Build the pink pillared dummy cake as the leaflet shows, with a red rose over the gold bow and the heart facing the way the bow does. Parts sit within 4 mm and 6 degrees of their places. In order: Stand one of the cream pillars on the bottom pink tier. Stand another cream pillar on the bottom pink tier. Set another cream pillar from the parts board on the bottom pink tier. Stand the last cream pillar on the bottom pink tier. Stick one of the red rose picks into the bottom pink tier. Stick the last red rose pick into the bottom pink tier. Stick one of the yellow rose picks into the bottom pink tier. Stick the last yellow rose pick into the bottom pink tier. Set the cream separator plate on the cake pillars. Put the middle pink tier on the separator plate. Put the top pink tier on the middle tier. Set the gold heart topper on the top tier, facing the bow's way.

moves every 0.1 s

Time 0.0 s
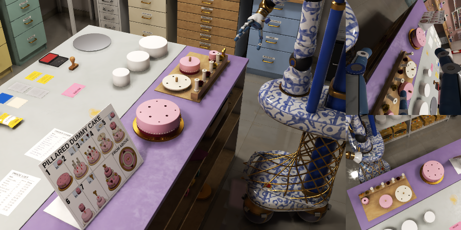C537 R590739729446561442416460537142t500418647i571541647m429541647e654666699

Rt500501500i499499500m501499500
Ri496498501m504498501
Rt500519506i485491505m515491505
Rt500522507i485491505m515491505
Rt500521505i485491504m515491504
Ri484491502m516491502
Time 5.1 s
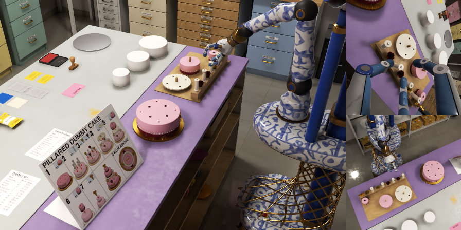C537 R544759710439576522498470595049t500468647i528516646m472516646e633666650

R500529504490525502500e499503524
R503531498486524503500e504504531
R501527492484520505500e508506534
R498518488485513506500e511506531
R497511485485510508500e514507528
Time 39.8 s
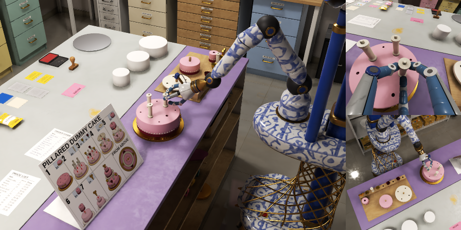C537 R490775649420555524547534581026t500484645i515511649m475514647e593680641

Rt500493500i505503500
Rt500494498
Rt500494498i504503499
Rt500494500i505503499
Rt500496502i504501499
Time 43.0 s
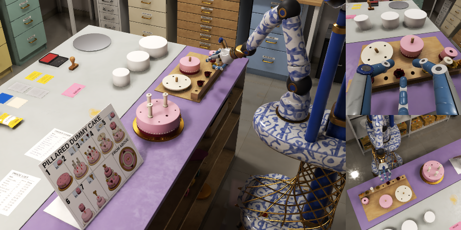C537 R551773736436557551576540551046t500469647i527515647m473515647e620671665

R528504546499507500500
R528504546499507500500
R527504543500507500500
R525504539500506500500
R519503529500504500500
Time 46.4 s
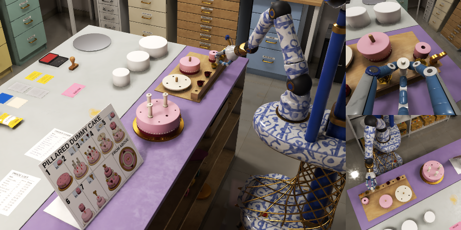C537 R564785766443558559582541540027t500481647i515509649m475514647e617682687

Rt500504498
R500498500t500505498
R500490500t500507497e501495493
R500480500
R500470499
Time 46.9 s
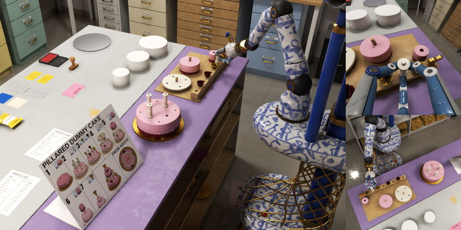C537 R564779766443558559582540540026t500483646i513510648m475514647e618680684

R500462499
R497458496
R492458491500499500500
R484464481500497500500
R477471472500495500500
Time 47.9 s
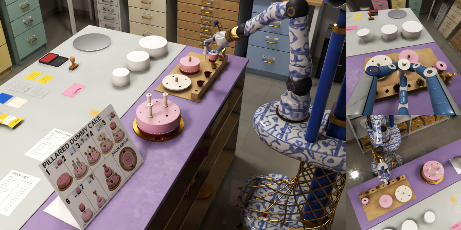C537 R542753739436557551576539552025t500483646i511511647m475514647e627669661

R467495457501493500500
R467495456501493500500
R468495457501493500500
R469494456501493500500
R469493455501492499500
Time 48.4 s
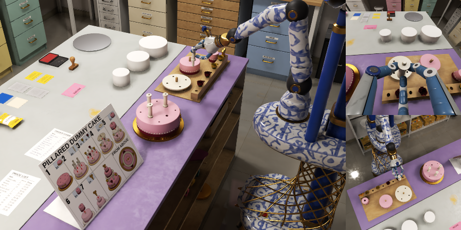C537 R524749715430556543569538562025t500483646i511511647m475514647e624668653

R471493454501493499500
R472493453501493500500
R473493450501493500500
R475493450501493500500
R477492449501492500500
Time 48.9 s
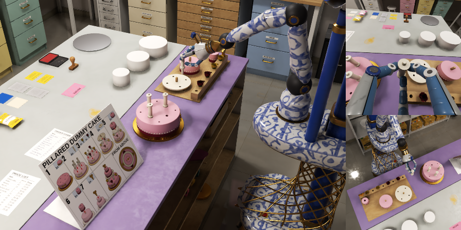C537 R510746690425556535560536571025t500483646i511511647m475514647e620668643

R479492449501492500500
R481493448501493500500
R483492447501493500500
R485492446501493500500
R486493447501493500500
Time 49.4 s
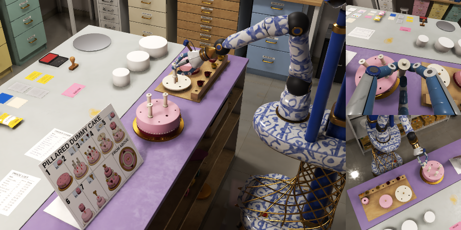C537 R500743662422557526551535579025t500483646i511511647m475514647e618670627

R487493447501493500500
R488496448501493500500
R488502450501493500500
R489510455501493500500
R492521465501495500500
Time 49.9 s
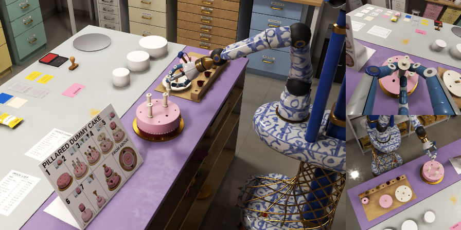C537 R493744636419556517541533585025t500483646i511511647m475514647e617675612

R494529475500496500500
R496533486
R499533495e482502512
R501528498e485503510
R500520499
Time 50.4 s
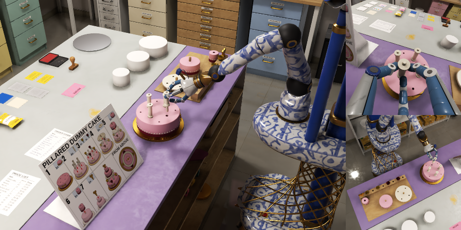C537 R492760631419556516539532586025t500483646i511511647m475514647e608677614

R500511501
hold
hold
hold
hold
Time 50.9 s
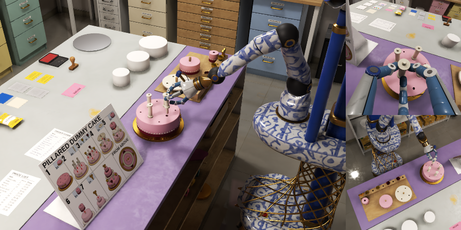C537 R492762631419556515539533586025t500483646i511511647m475514647e607677616

hold
hold
R501506501501500501500
R501512501501500502500
R501511501501500502500
R501508500
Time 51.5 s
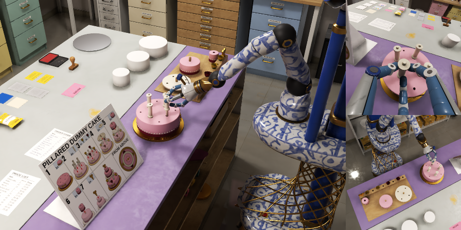C537 R492766631418554516538532587025t500483646i511511647m475514647e605678617

R501507500
R500506500
R500503500
hold
hold
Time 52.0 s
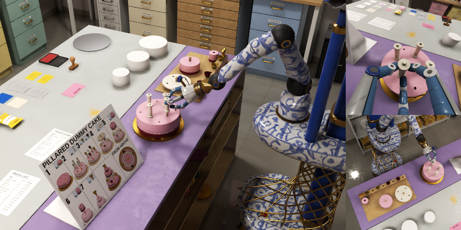C537 R492768631418554516538532587025t500483646i511511647m475514647e603679617

R500507500
R500515500
R500517500
R501516500
R501509500
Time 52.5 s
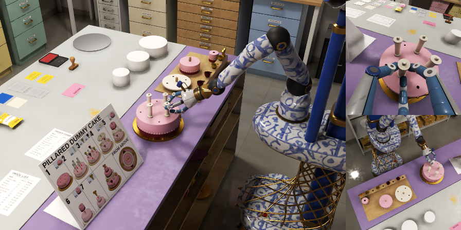C537 R492775631417554516538532587025t500483646i511511647m475514647e599681617

R500503501
hold
hold
Rt500492500i505503500
Rt500494498
Rt500494498i505503499
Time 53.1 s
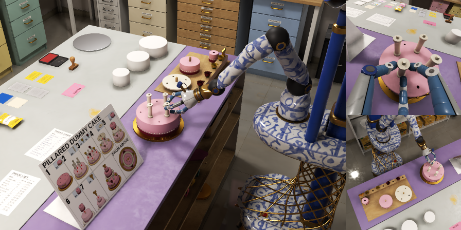C537 R492775631417554516538532587031t500477645i515512647m475514647e598681617

Rt500493500i505502500
Rt500496501i507501500
hold
Rt500501501
Ri502500500
hold
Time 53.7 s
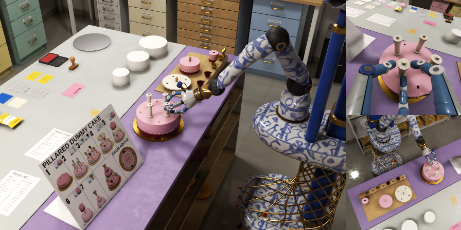C537 R492775631417554516538532587038t500473646i522514647m475514647e598681617

hold
R508496498t500497500i503501500m499501500
R515491498t500491500i508504500m494504500
R517480501499501500500t500490500i509505500m493504500
R515474506497503500500
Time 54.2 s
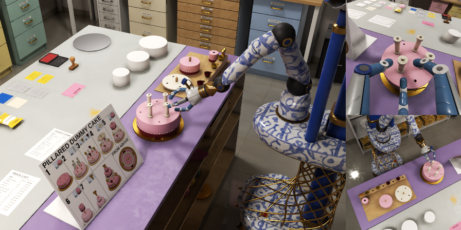C537 R498769631418554516539533586054t500465647i530517647m470517647e604678618

R516480519493506501500
R518491531489508502500
R519501538487510503500
R520505539486511503500e506493523
R520506538486510502500e505495520
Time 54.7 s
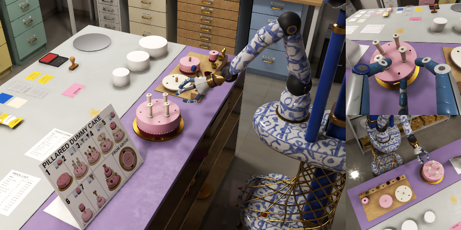C537 R509767648418554518550552569058t500463647i532519647m468518647e612672631

R520507539486510502500
R520508540486511502500
R520508540486511502500
R521508540486511502500
R521507540487511503500
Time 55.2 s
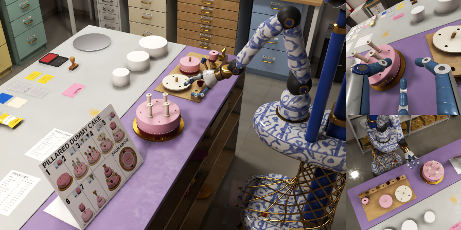C537 R520771669419555520558570542058t500463647i532519647m468518647e614670641

R520507540487510503500
R520507538486510502500
R517507533488509502500
R514506526491507501500
R512505523492506501500
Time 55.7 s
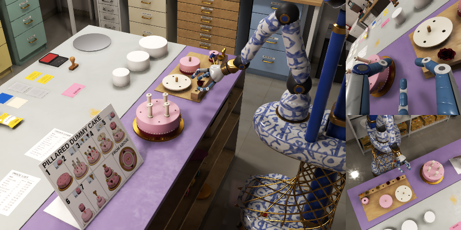C537 R529775686420556521560578517058t500463647i532519647m468518647e614670651

R512503524492507502500
R513503525492507502500
R513504525491506502500
R513504526491507502500
R515504529490508502500
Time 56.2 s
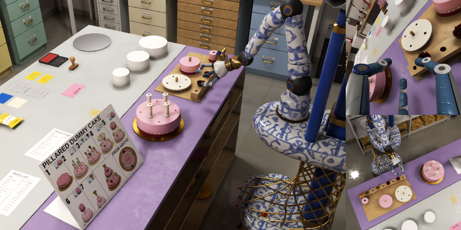C537 R536777699421557523558581497058t500463647i532519647m468518647e623672668

R515504528490507502500
R512502524492506502500
R508501516495504502500
R504501507
hold
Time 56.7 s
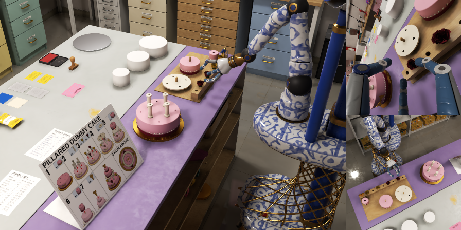C537 R540778708421557523555582484058t500463647i532519647m468518647e633675681

hold
hold
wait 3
R495506502e499507513
R490514503e496514524
R486521505e491520531
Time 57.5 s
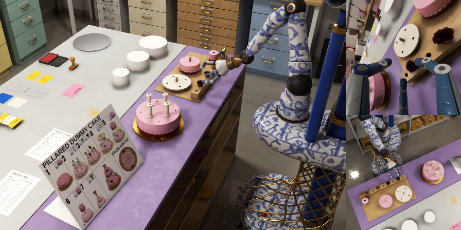C537 R537782709421557523555582484058t500463647i532519647m468518647e633678686

R485524505e488524533
R489522504e490522528
R494517502e493515517
R497508500e496508508
Re499502502
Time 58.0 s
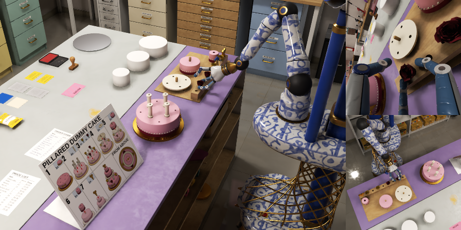C537 R533791710421557522555582485058t500463647i532519647m468518647e628688698

R501500500
hold
Ri494496500m506497500
Ri495497501m505497501
Ri495497501m505497501
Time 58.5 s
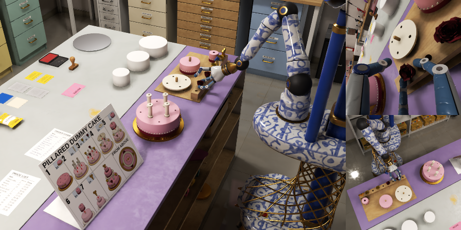C537 R533791710421557523555582485052t500463647i528516648m472516647e628688698

Ri494497500m506497500
Ri493496499m507496499
Ri494496499
Ri493496498m507496498
Ri491497497m508497498
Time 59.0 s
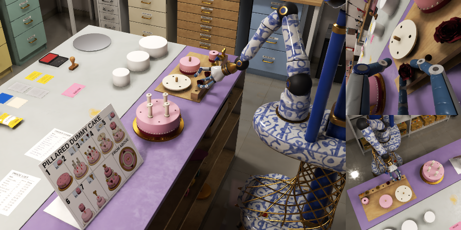C537 R533791710421557523555582485044t500463647i524512647m476512647e628688698

Ri490498497m509498498
Ri489499497m510499498
Ri488500496m511501497
Ri487501496m513501496
hold
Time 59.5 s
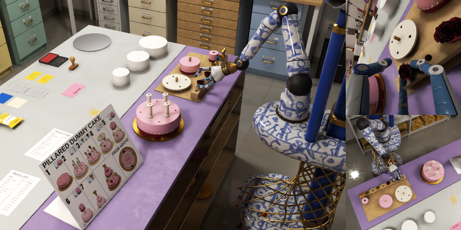C537 R533791710421557523555582485044t500463647i522513647m476513648e628688698

R500498500
R500490500
R500480500e514491492
R500469500499500500500e523487488
R499460501e526484483
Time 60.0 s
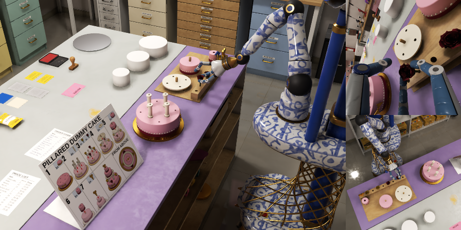C537 R533781710421558522555582484044t500463647i522513647m476514648e634684694

R498456499500500500500e523482477
R495456496
R489458490500502501500
R482461483500504501500
R474469476500505500500e481483458
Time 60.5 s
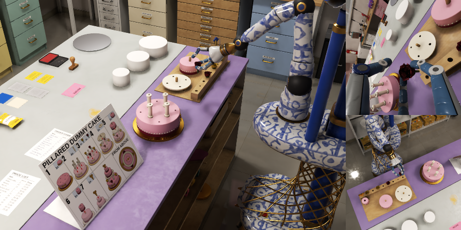C537 R527759705423558526555582482044t500463647i522513647m476514648e638673676

R468478470500506500500
R467486468500506500500
R468490469500506501500e472497473
R467493469500506501500e475502487
R464496466500507500500e471505493
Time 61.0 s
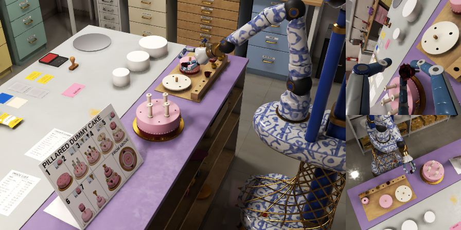C537 R509752689425557534551582476044t500463647i522513647m476514648e623669660

R462496461500508499500e467508498
R461496461500509499500
R461496462500508500500
R461496461500508500500
R461495461500508500500
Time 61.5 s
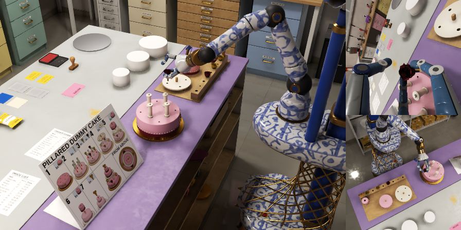C537 R488750669432558545548582468044t500463647i522513647m476514648e603676660

R461495462500508500500
R461495462500508501500
R461496462500508501500
R462499463501508501500
R464506466501507501500
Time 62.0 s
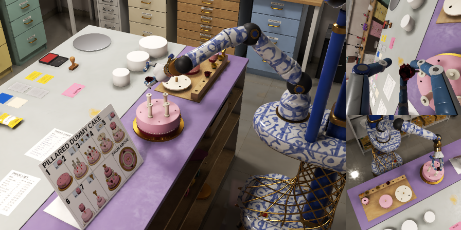C537 R467748649440558555543581461044t500463647i522513647m476514648e578693651

R469515471501506501500
R477524478501504501500
R485531486501502502500
R492533493500501502500
R496531498
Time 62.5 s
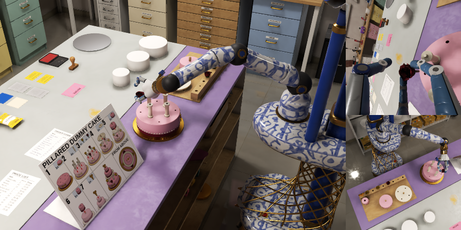C537 R458763640444558559540581458044t500463647i522513647m476514648e565711639

R499525500
R500516500
R500507500
hold
hold
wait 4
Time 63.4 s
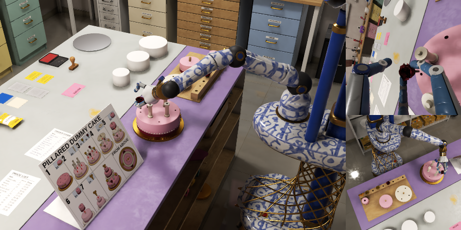C537 R458769640443558558540582458044t500463647i522513647m476514648e564714639

R503504496
R504508493
R503508494
R501507498
R500506500
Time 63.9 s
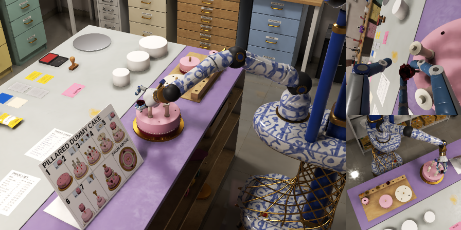C537 R459772638443558559540582459044t500463647i522513647m476514648e563714638

R500506500
hold
hold
hold
R500498502
R499493504
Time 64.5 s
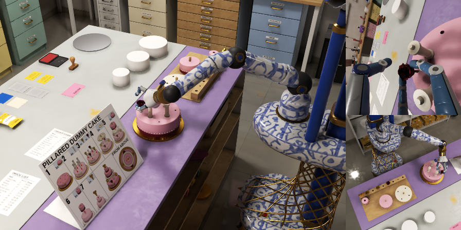C537 R459773638443558558540582459043t500463647i522512647m476512647e563714638

R499490505
R499489504
hold
R500498501
hold
hold
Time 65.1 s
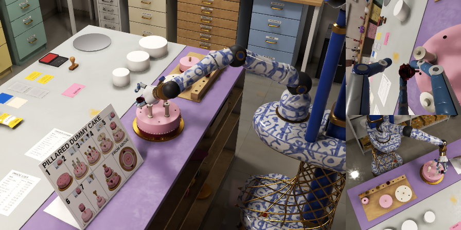C537 R459769640443558558540582458044t500463647i522513647m476513648e564713639

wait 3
R501503496500500499500
R502506493
R501507495500500499500
R501506498
R500506500
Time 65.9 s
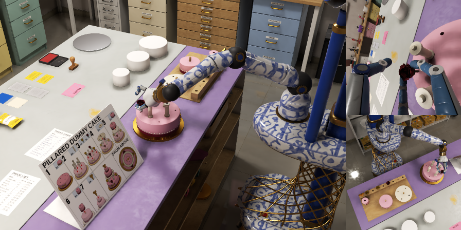C537 R459772638444559559541581458044t500463647i522513647m476513648e563715638

R500506500
hold
hold
hold
R499498503
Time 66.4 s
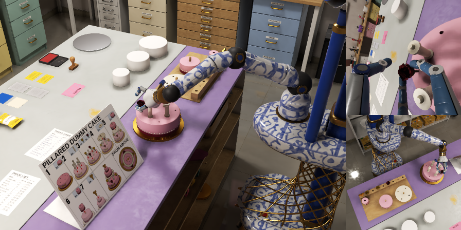C537 R459773638444558558541581459043t500463647i522512647m476512647e563715638

R499493505
R499490505
R499489504
R499493503
R500497501
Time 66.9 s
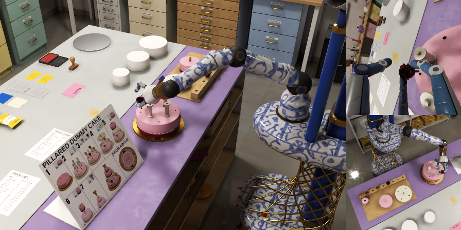C537 R458769640444559558541581458044t500463647i522513647m476513648e564713639

hold
hold
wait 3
R499504496
R498508493
R498509495
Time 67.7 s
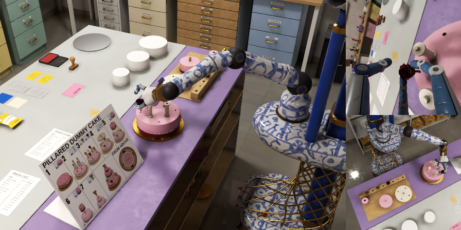C537 R458771638444559558541581458044t500463647i522513647m476513648e563715638

R499507499
R500506500
R500505500
R500503500
hold
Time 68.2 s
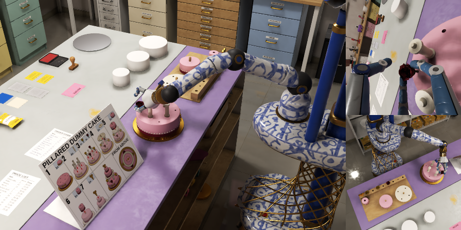C537 R458774638444559558541581458044t500463647i522513647m476513648e562717638

hold
R501506500
R501512500
R500515500
R500514500
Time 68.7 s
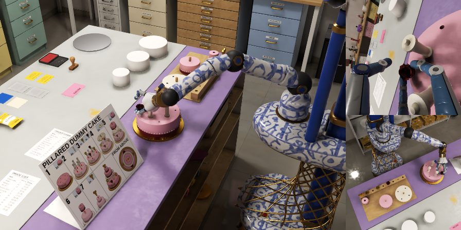C537 R458779638444559559541581458044t500463647i522513647m476513648e562718637

R501508500
hold
R500499500
hold
Ri505503500m494503500
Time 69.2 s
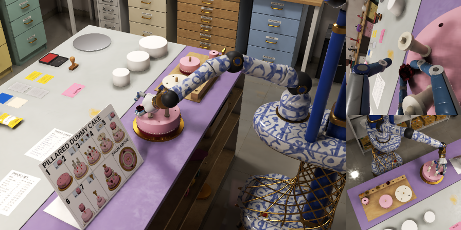C537 R458780638444559558541581458044t500463647i522513647m476513648e561719637

Ri504503499m495503499
Ri504502499
Ri505503500m494503500
Ri506503500m496502500
Ri504502500m498502500
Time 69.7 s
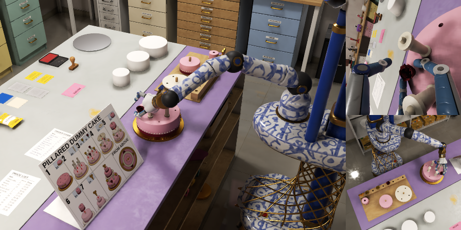C537 R458780638444559558541581458056t500463647i530518646m469517647e561719637

hold
hold
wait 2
R501490500i502500500m499500500
R501479499
R502468499i501500500
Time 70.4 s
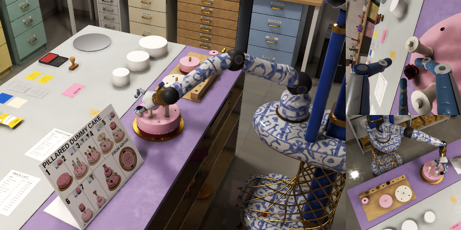C537 R458774638444559558541581458058t500463647i532518646m469518647e562717637

R503460499
R508456503
R513457510
R522467520500499500500
R530479529500498500500
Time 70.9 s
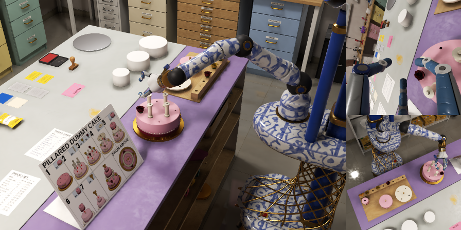C537 R466754643443558558541581459058t500463647i532518646m468518647e570703643

R535491535
R537501537500499499500e532468530
R538508539499498499500e533472527
R538510540499498499500
R538510539
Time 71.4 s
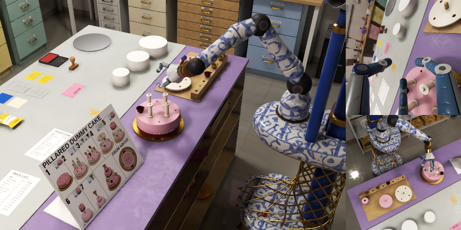C537 R486756663440558555543581461058t500463647i532518646m468518647e588685657

R538510539499499499500
R538511540499498499500
R538510539
R537510539500499499500
R537510539500498499500
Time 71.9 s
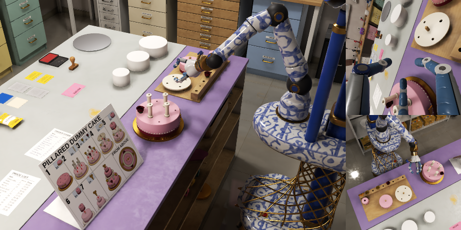C537 R507762684439559553544581462058t500463647i532518646m468518647e606675660

R538510540
R538510540500499499500
R537510540500498499500
R538510539
R539511540499499500500
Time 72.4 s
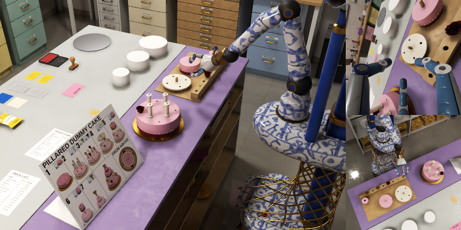C537 R527767705438559551546581463058t500463647i532518646m468518647e619671661

R538511539500498500500
R538510539500498500500
R537510539500498500500e523503524
R535513537e527507534
R531514532500499500500e529511538
